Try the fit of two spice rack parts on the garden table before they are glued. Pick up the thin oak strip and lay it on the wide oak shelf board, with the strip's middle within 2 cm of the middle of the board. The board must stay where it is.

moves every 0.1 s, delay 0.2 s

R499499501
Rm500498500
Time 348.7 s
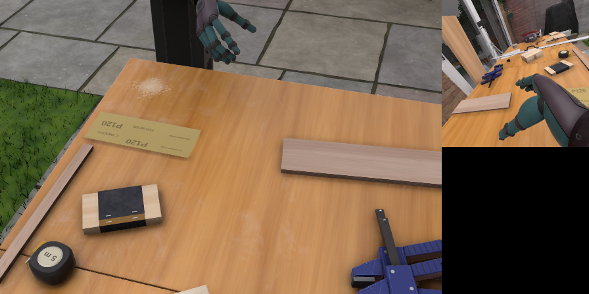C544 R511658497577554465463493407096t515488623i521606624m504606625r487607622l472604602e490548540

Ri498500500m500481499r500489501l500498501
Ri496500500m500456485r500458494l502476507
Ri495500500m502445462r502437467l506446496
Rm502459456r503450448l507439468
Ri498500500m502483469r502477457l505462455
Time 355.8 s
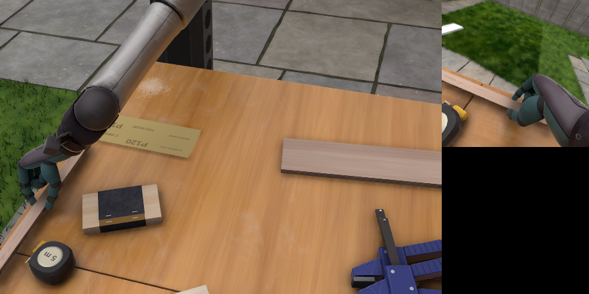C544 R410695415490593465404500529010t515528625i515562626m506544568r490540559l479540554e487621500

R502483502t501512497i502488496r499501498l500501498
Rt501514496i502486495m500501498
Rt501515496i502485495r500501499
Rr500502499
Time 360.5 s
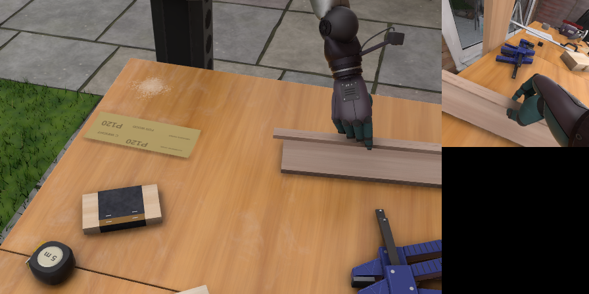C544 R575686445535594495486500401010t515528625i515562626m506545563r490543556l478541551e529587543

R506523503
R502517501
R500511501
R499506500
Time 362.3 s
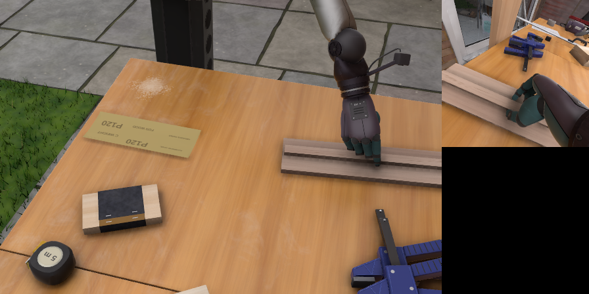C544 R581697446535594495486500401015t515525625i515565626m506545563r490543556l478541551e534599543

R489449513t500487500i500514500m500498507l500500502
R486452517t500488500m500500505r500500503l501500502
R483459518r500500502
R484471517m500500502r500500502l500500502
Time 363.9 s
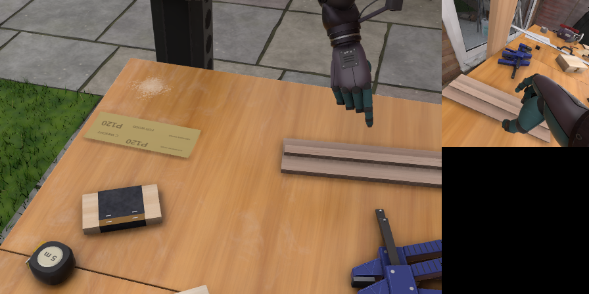C544 R573672455535594495486500401045t515505624i515588626m506543574r490540566l478539559e528575553

hold
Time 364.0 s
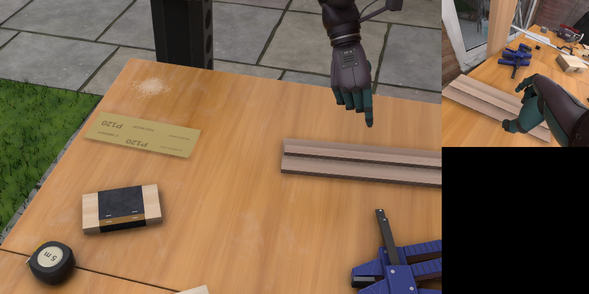C544 R573672455535594495486500401045t515505624i515588626m506543574r490540566l478539559e528575553

hold
hold
hold
hold
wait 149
done
